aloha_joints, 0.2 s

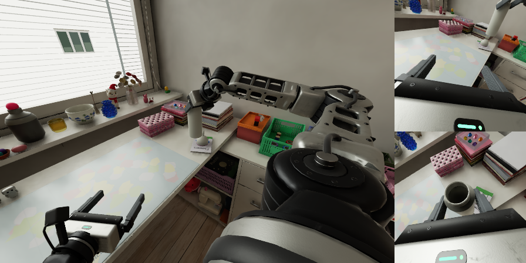R joints 83 101 -74 113 -114 58 40, 438 -538 242, 69 -28 -66, -38 -93 0, 61. L joints 15 3 -46 109 -152 39 -12, 412 -157 110, 49 -85 -21, -87 -50 0, 110. Torso joints 326. Camera 92 -74 473, 50 -70 -51, -82 -58 0
[0.258, 0.057, -0.807, 1.900, -2.660, 0.684, -0.214, 1.00, 1.453, 1.771, -1.296, 1.966, -1.996, 1.021, 0.706, 0.55, 0.326]

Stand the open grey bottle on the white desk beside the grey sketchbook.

[0.258, 0.056, -0.807, 1.900, -2.660, 0.684, -0.214, 1.00, 1.435, 1.786, -1.276, 1.841, -1.986, 1.009, 0.665, 0.46, 0.326]
